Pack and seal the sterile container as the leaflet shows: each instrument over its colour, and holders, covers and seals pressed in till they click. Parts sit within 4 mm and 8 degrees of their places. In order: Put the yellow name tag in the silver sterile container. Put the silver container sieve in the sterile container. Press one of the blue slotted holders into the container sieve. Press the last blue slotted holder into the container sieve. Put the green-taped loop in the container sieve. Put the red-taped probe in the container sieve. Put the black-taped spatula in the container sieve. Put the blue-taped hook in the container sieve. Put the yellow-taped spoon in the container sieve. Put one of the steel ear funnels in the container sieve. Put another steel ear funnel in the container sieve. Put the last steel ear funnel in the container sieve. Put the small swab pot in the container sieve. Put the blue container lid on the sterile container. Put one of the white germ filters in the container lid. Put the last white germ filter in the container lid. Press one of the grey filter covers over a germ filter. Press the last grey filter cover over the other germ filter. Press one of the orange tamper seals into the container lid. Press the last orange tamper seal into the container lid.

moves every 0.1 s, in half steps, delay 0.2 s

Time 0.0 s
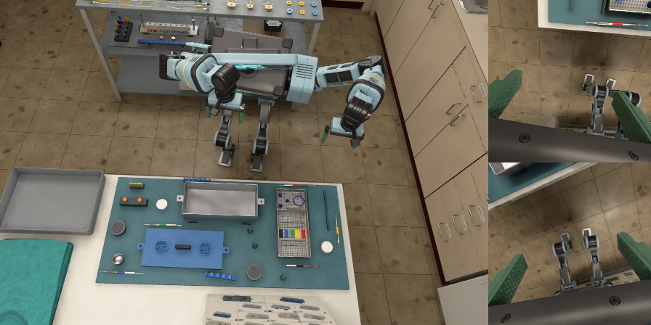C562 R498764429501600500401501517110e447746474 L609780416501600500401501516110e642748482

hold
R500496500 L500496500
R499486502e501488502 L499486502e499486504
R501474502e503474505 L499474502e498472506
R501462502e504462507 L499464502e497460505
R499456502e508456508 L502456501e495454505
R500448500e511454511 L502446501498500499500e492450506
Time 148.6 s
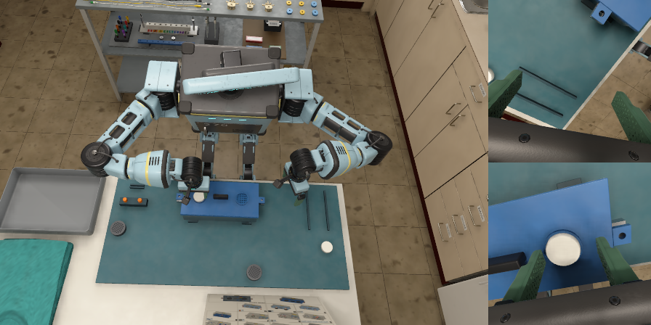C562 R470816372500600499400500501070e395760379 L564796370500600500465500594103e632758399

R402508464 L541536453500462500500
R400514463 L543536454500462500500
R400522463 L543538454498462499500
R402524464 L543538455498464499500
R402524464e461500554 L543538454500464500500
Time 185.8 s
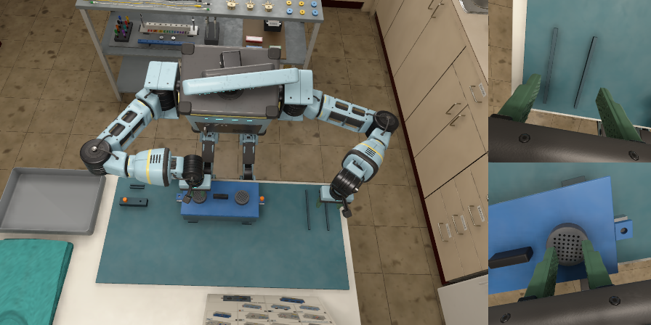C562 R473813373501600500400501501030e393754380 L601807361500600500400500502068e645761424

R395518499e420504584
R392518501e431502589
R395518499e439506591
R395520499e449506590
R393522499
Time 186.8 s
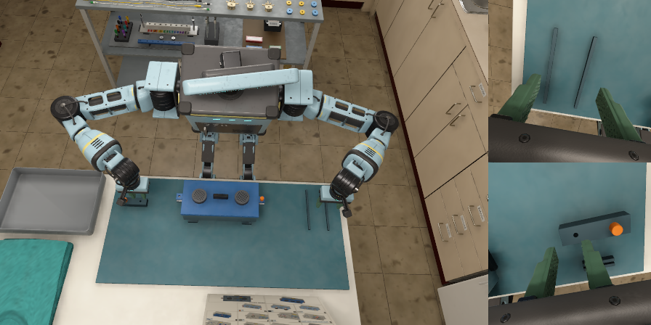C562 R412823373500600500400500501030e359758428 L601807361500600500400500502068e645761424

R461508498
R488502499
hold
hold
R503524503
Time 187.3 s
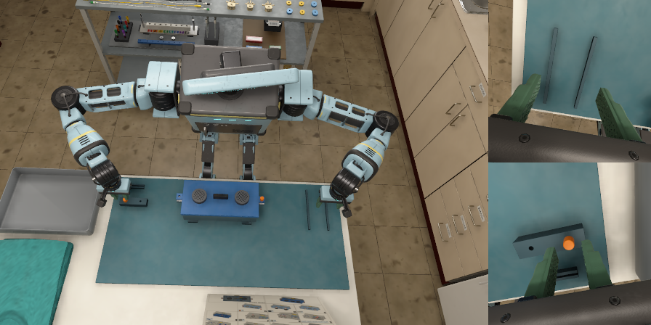C562 R397825373500600500400500501030e357759437 L601807361500600500400500502068e645761424

R504546507
R502548507
R501536502
R502520501
hold
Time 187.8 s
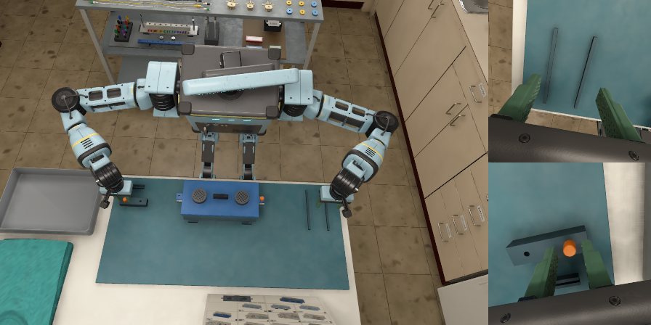C562 R398833374500600500400500501030e357760436 L601807361500600500400500502068e645761424

hold
R500500500500500500477
hold
hold
hold
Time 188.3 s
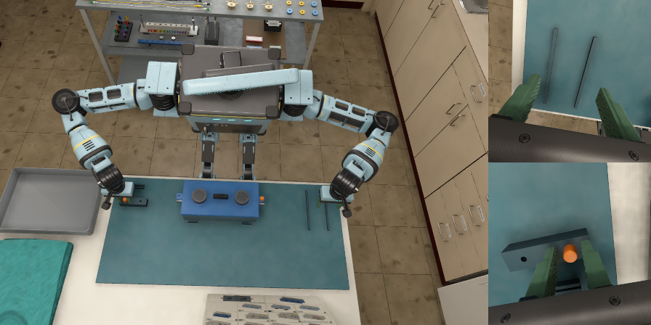C562 R398835374500600500400500501022e357761436 L601807361500600500400500502068e645761424

R500496500
R500480500
R500464500
R504454501
R510450501
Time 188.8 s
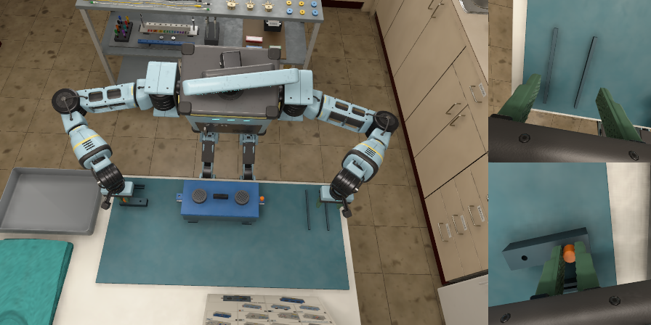C562 R398833374500600500400500501014e357760436 L601807361500600500400500502068e645761424

R531460500
R556470500e505490466
R579474500
R591474501
R595474502
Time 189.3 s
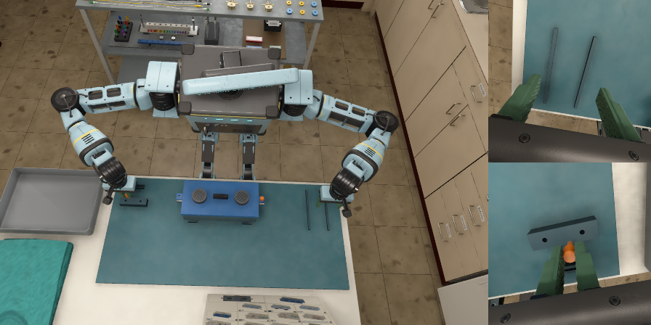C562 R405822374500600500400500501014e357758434 L601806361500600500400500502068e645761424

R595472502
R595474502e537486417
R595474500
R595476500
R593482502
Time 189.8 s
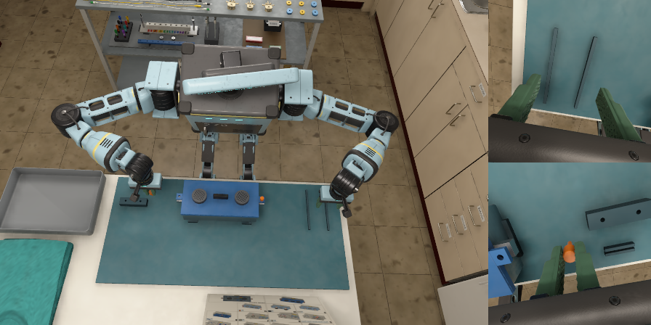C562 R430815374499600500400499501014e364756413 L601807361500600500400500502068e645761424

R580494503501498498500
R562502502e542494451
R533502500
R511500499
hold
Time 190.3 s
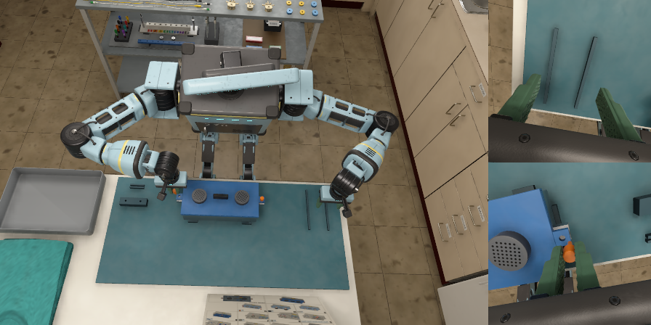C562 R452812374500600500400500501014e378754393 L601807361500600500400500502068e645761424

hold
R498518499
R500534500
R500534500
R500526500
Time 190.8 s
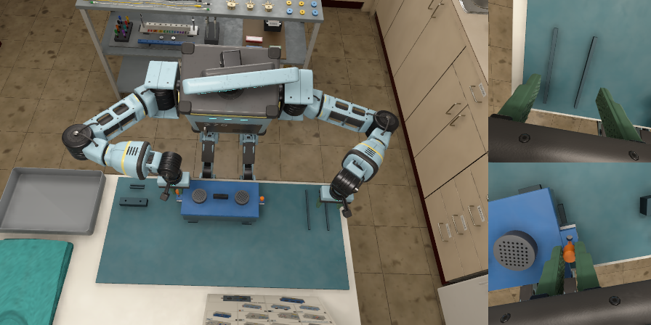C562 R454813374500600500400500500014e379754392 L601807361500600500400500502068e645760424

R500522500
R500522500
R500522500
R500522500
R500522500
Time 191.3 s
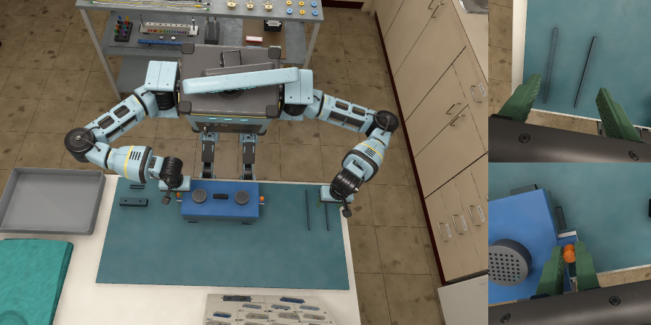C562 R454821374500600500400500500014e379758392 L601807361500600500400500502068e645760424

R500530500
R498530501
hold
hold
R498518501
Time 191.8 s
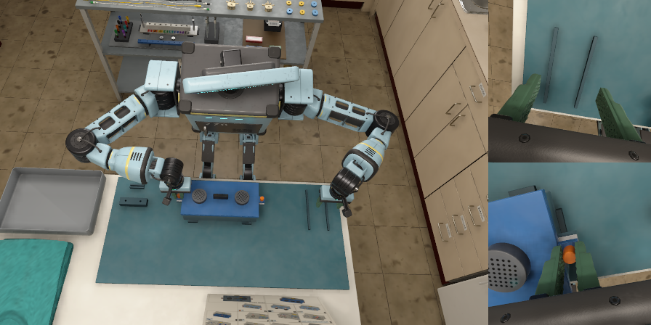C562 R454823374500600499400500500014e379760392 L601807362500600500400500502068e645760424

R498512501
R499508502
R499506502502500501512
R499504502
R498502499
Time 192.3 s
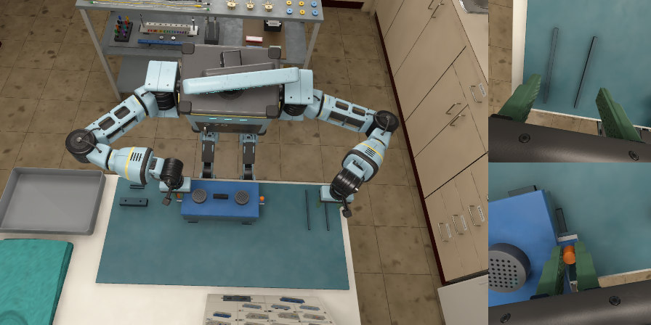C562 R454823374500600499400500500015e379760392 L601807361500600500400500502068e645761424

hold
R500498500
R498476499
R492452500500500500534e494470507
R471442501e474464526
R446442500
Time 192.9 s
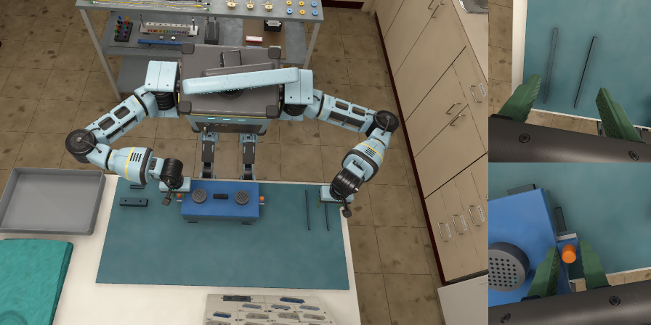C562 R454821374500600500400500500026e379759392 L601807361500600500400500502068e645760424

R428446500
R418450499
R425462501
R444472500
R471484501
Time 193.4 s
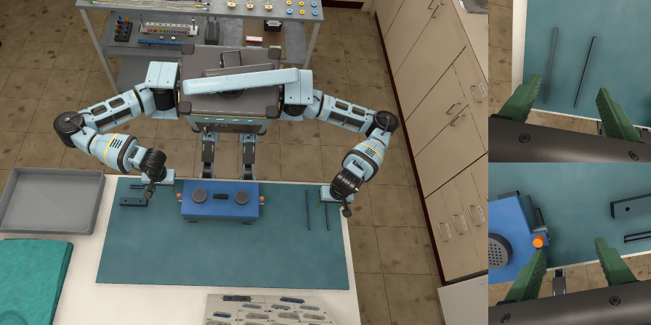C562 R439806374501600500400501500060e368752406 L601806361500600500400500502068e645761424

R492496500
hold
hold
R500500500
hold
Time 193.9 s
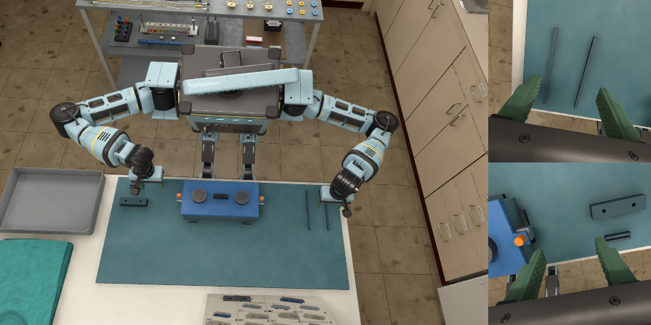C562 R431802374500600500400500500060e365752413 L601807361500600500400500502068e645761424

hold
hold
hold
hold
hold
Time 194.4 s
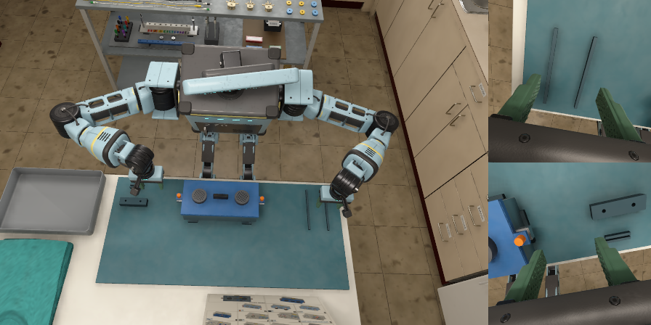C562 R431802374500600500400500500060e365752413 L601807361500600500400500502068e645761424

hold
hold
hold
hold
hold
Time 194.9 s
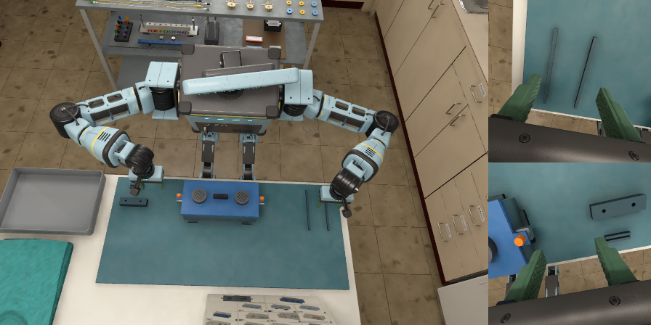C562 R431802374500600500400500500060e365752413 L601807361500600500400500502068e645761424

done
